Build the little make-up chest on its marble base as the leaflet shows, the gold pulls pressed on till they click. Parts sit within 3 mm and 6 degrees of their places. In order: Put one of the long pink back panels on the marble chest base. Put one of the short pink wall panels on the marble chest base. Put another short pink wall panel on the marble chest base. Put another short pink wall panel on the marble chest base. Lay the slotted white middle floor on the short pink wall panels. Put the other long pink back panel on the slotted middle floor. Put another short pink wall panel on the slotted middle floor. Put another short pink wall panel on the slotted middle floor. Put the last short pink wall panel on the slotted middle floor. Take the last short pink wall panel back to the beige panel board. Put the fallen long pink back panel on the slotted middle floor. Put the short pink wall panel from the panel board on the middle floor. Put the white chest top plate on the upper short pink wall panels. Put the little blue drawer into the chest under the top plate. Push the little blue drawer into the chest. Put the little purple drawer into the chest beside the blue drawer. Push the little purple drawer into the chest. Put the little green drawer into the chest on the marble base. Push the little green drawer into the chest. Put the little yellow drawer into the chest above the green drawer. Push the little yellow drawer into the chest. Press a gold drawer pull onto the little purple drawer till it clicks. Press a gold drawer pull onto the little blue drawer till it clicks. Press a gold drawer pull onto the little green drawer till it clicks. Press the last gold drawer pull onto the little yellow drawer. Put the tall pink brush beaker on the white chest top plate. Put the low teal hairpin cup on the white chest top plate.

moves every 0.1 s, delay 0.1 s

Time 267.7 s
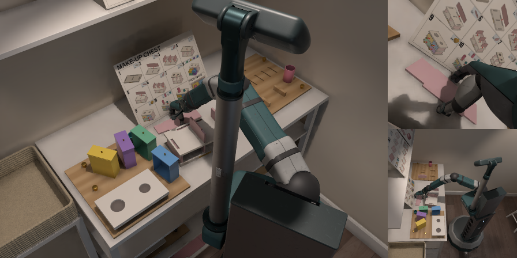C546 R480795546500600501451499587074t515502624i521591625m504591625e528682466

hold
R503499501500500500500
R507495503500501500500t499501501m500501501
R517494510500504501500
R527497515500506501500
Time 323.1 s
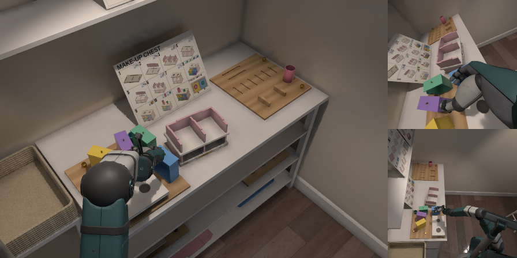C546 R452750463444543571579552531056t515511624i521582626m504582625e456649356

R472511457494510516500
R475512459494509515500
R478513463494509513500
R482512470495507511500
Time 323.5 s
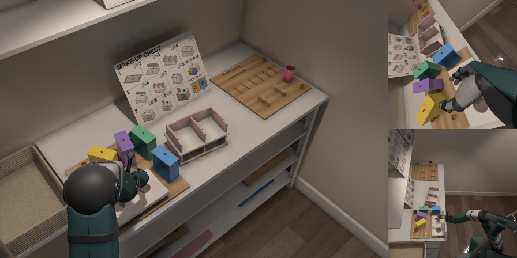C546 R441754444445536576567572515056t515511624i521582626m504582625e451643349

R486510476496505508500
R491508484497503505500
R494505491498502503500
R497502495
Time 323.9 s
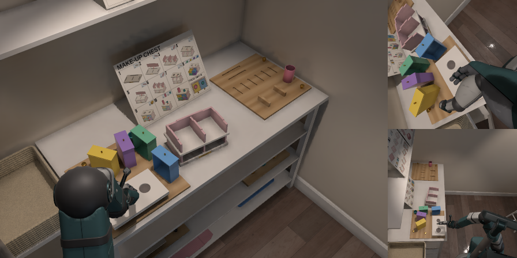C546 R436758434448533579559581505056t515511624i521582626m504582625e448642347

hold
hold
hold
B503500496
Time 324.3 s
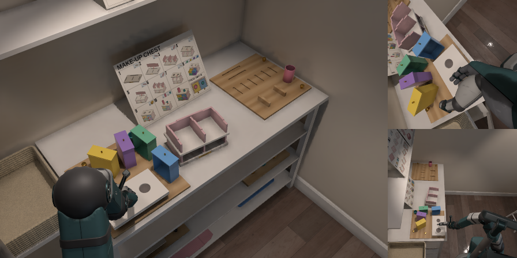C546 R435759432448533579558582503056t515511624i521582626m504582625e448642347

R500500500 B511500483
B522499465
R503501501 B531499450
B538498441
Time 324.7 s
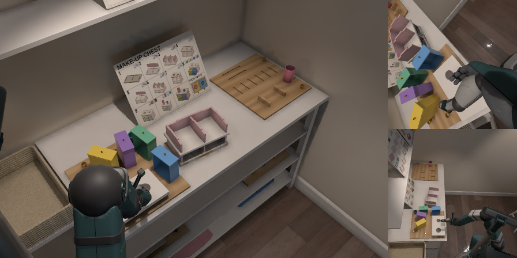C546 R452759435454533582558582499056t515511624i521582626m504582625e455642348

B541498436
R501499499 B539498438
B534498446
B526499459
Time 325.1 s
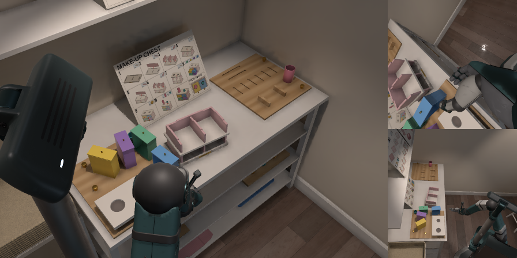C546 R496759435470533589556582488056t515511624i521582626m504582625e482642349

R498500500 B516499477
R498500500 B507500495
B505500512
R499499500 B508500529
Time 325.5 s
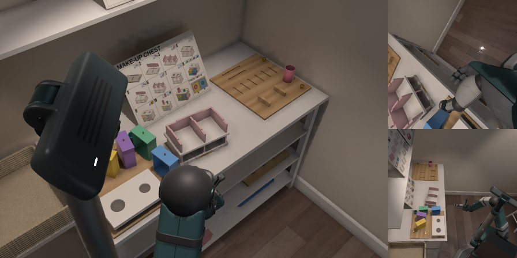C546 R509759433475533591556582485056t515511624i521582626m504582625e494642348

R501500500 B513500544
R500500500 B518501556
R499500500 B521501564
B522501567
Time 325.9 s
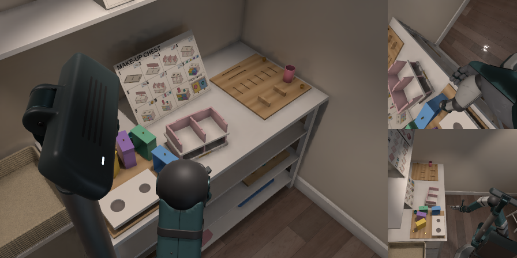C546 R495759439462533586557582494056t515511624i521582626m504582625e493642351

R500500500 B522501567
B521501563
B518501554
B513500541
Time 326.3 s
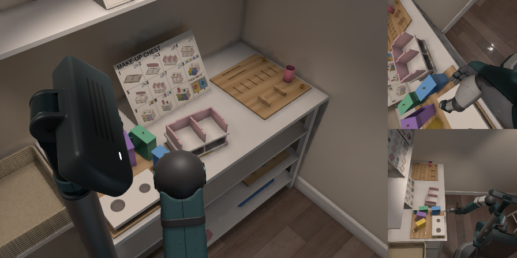C546 R476759443446533577557582505056t515511624i521582626m504582625e491642357

B508500526
R500500500 B504500511
R501500500
hold
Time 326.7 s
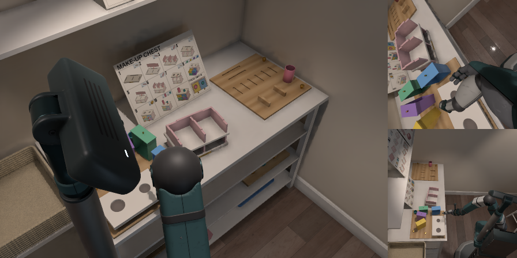C546 R469759443441533573557582509056t515511624i521582626m504582625e490642359

hold
hold
R499504495499501501500 B500500500
R497509489498503503500
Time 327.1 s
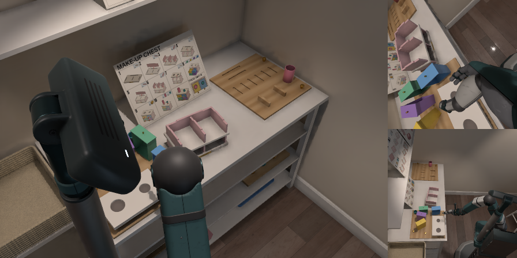C546 R469759443441533574557582508056t515511624i521582626m504582625e490642359

R494517480497505506500
R491525472495507508500
R490530467493508509500
R490530466493508509500
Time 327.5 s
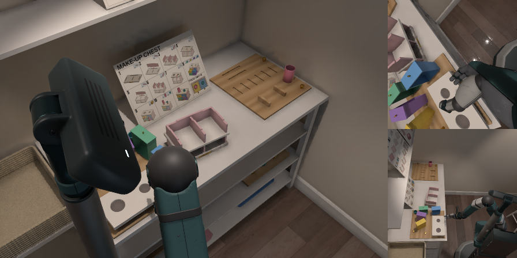C546 R467768433444532576549587499056t515511624i521582626m504582625e487644361

R492526470494507507500
R494520476495505506500
R496513484497504504500
R498508491498502502500
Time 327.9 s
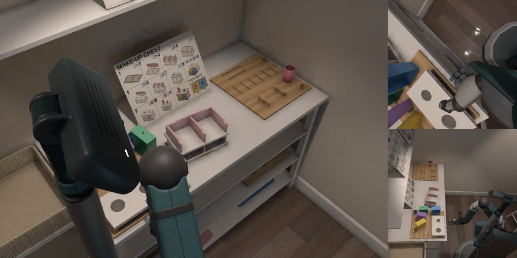C546 R464778421449533579539591487056t515511624i521582626m504583625e482648365

R498504496
R499501498
R500500499500500500500
hold
Rt500505500i500504500m500497500
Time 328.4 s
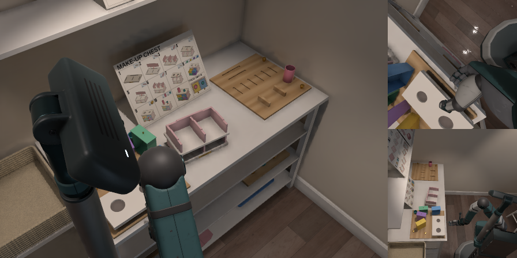C546 R464780420449534579538592485056t515511624i521582626m504582625e481650366

hold
Rm500497500
hold
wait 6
R497501505
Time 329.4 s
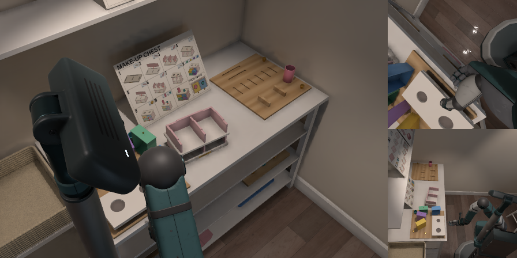C546 R464780420449534579538591485052t515516624i521586626m504579625e481650366

R493502510
R490504515500500501500
R488506517
R487506518
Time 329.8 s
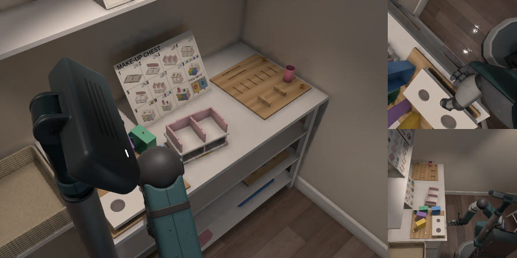C546 R461781424449533579537592485052t515516624i521586626m504579625e480651367

R487504519500500500500
R488502518499499500500
R488500517
R491500514500500501500
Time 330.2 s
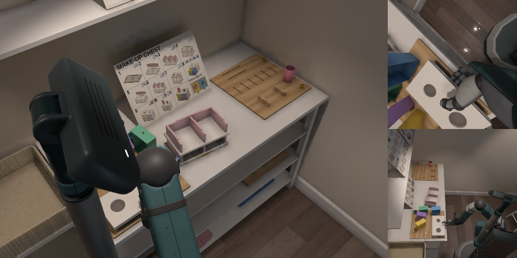C546 R455783432448534579536592485052t515516624i521586626m504579625e478655370

R494500509
R497500504
hold
Ri500501500
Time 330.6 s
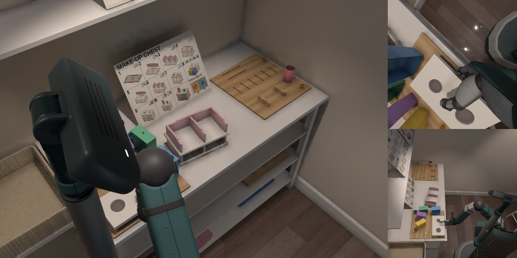C546 R452783437448533579536592485052t515516624i521587625m504579625e477656371

hold
Rt500507500m500493500
Rt499517501m500489500
Rt501525496i500499500m500490500
Rt504532489m500503500
R500499500t506532485m500494499
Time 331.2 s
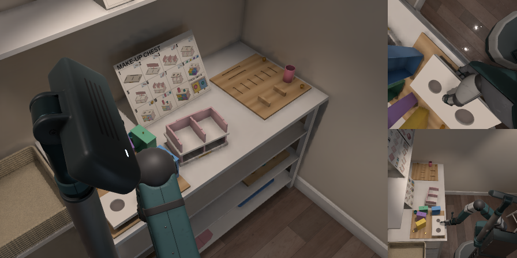C546 R452783437448533579536592485034t514530624i521587625m504572626e477656371

Rt506528483m500490498
Rt506524482
Rt506524477
Rt505523478m500486497
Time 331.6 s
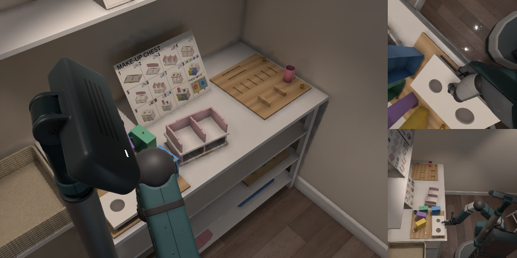C546 R452783437448533579536592485012t519554615i521587625m504576627e477656370

Rt504521480i499498500
Rt502519482i499495500
Rt501518483i500493500
Rt501518484i500492500
R500501499
R500496499501500500500
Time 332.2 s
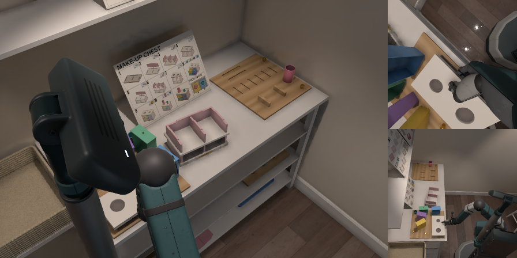C546 R452782437448533579536592485010t520557612i520586625m503577628e477656370

R500491499502500501500t503518484i501501500
R500487500504500501500i502501501
R500485500505500502500t502515487m501482496
R499482500507500503500t501513489i502498502m501481495
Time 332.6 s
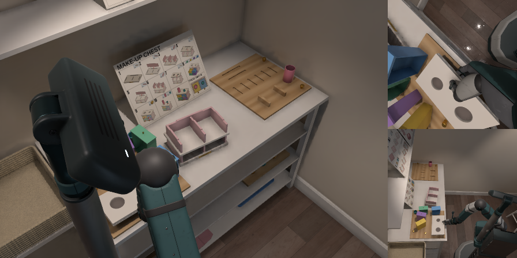C546 R452778437447529580535593489009t522560609i521589625m502580628e477654369

R499478499508500503500t500512489i502495502
R499474499506500502500t499512489i501492501m502481495
R500472499504500502500
R499477499503500502500
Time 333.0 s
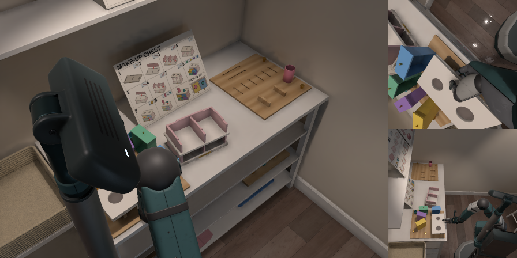C546 R452768437446520582532595498009t521560610i523588626m502580628e479649365

R499485499502500501500
R499492500
hold
hold
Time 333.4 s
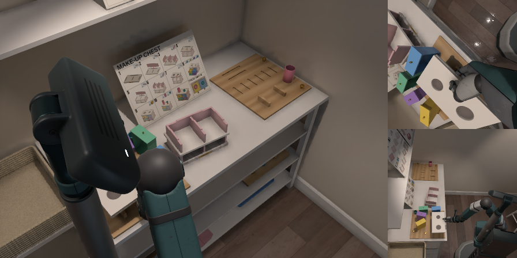C546 R452762437446518582531595500009t521559610i522587626m502580628e481645360

hold
hold
R498499499
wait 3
R499491501
R500482504
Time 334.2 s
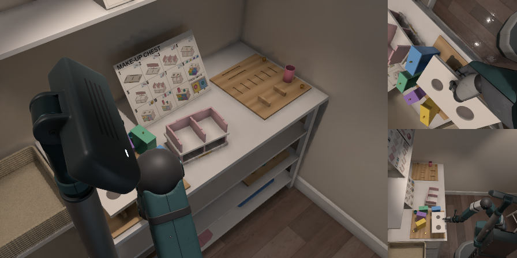C546 R452762437446518582531595500009t521559610i522587626m502580628e481645360

R501476515500502501500
R502473529500504502500
R505475544500505502500
R508477553500506502500
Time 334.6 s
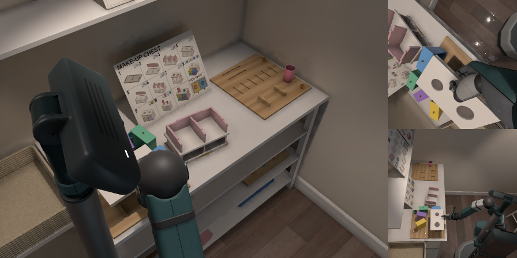C546 R453753444448517584530595499009t520559610i523587626m502580628e483641356

R509481549500506502500
R508485539500505502500
R506489526
R504493516500502501500
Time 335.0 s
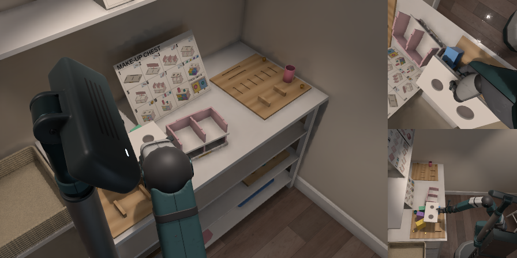C546 R457745465455517588528596496009t520559610i523587626m502580628e485644361

R503496507
hold
hold
hold
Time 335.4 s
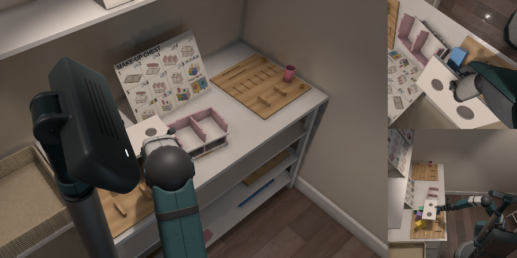C546 R458743470457517589527596495009t520559610i523587626m502580628e486645362

B501500500
B507500500
B519500500
B533500500
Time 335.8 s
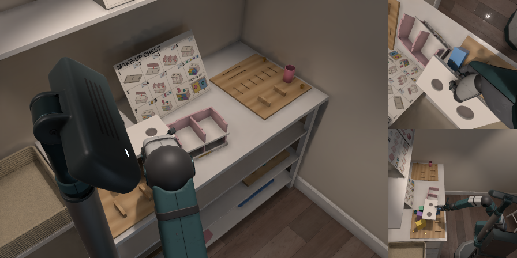C546 R459743470457517589527596495009t520559610i523587626m502580628e487645363

B545500500
B553500500
B558500500
B560500500
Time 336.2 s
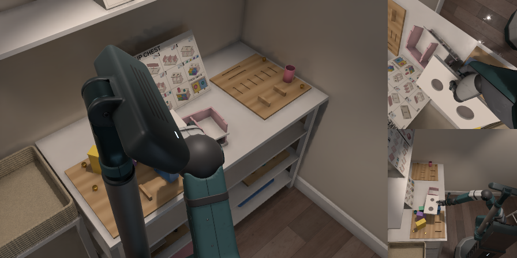C546 R476743479457517589527596495009t520559610i523587626m502580628e503645371

B558500500
B552500500
B544500500
B532500499
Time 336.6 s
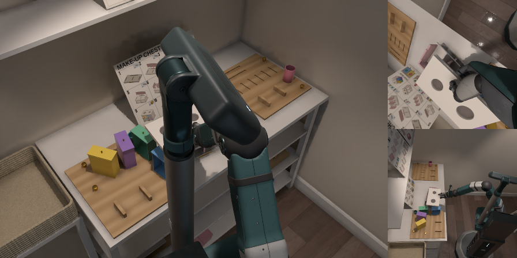C546 R498743490457517589527596495009t520559610i523587626m502580628e526645383

B519500499
hold
hold
hold
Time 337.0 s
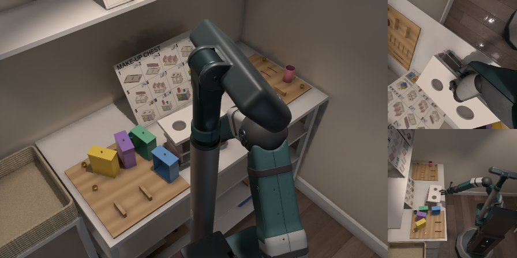C546 R507743495457517589527596495009t520559610i523587626m502580628e534645387

hold
hold
hold
R503502508500501501500
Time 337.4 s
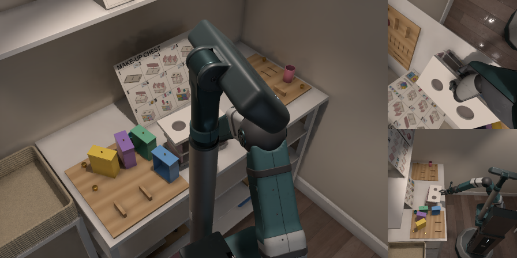C546 R507743494457517589527596495009t520559610i523587626m502580628e534645387

R507506518500502501500
R508514524500503501500
R507520523500503501500
R505519515500502501500
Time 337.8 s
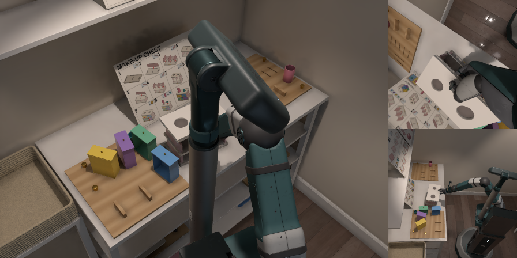C546 R509746501460517590527596494009t520559610i523587626m502580628e534650392

R503514505
R501507500
hold
R499499499
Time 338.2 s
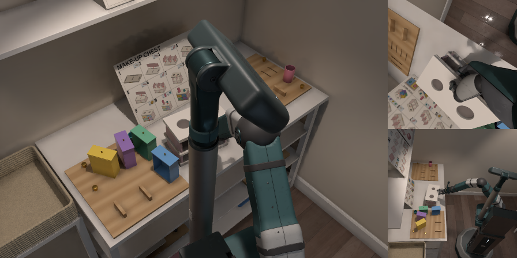C546 R511753505461517591526596493009t520559610i523587626m502580628e534655397

hold
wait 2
R499502500
R499505500501499500500
R499506499
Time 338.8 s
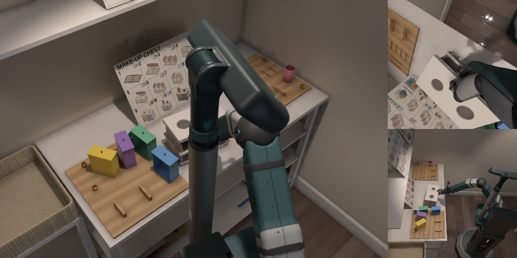C546 R511754506461517591526596493009t520559610i523587626m502580628e534656397

R499505499
R499504499
R499504499
R499504499
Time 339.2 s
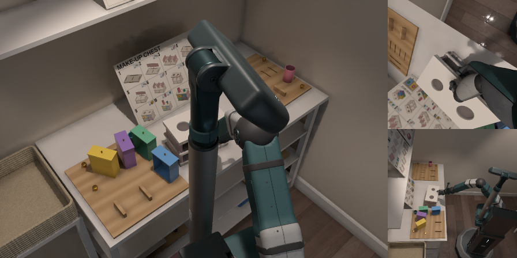C546 R511757506461517590527596494009t520559610i523587626m502580628e534657399

R499504499
hold
Rt502513489i498500499
Ri497501498
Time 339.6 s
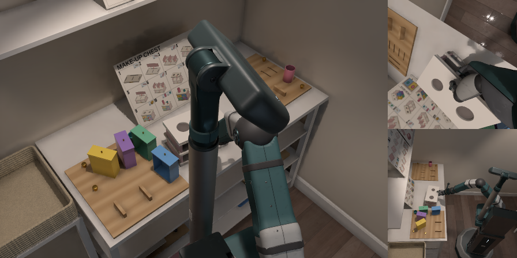C546 R510758505461516590526596494009t521559610i522587626m502579628e533658399

Ri496503498
Ri497502498
Rt496490506i500508500m500503500
Rt495478509i502503501m500516500
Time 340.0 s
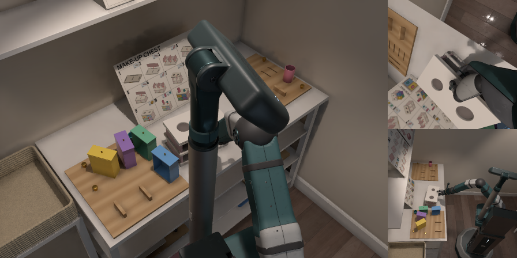C546 R510758505461517590527596494010t521559610i518589624m503580628e533658399

Rt498477509m500518500
R499500500500500500500t500471508i502501501m500514498
Rt498470506m501502498
Rt497476504i500503501m501497498
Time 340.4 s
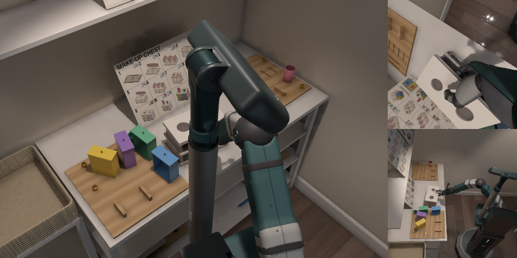C546 R510758505461517590527596494049t518531621i521594625m503597627e533658399

Rt497485502i500504500m501496498
Rt499494501i500505500
hold
hold
hold
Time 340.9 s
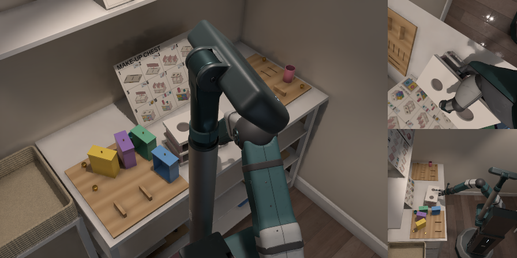C546 R510758505461517590527596494070t515511624i521600626m504592625e533658399

hold
hold
hold
R501500500
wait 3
R503502495t500495500i500489500m500495500
R506503488
R510502478500501500500i500490499
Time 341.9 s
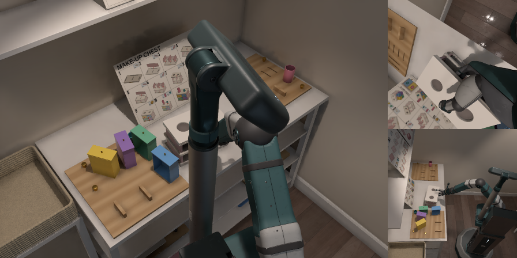C546 R511759505461517590527596494069t515510624i521597626m504591625e533658399

R513501470t500502500i500504500m501500500
R512499470500499498500t500499500i500498500m501500500
R509498475500496495500t500499500i500498500
R505495485501490490500
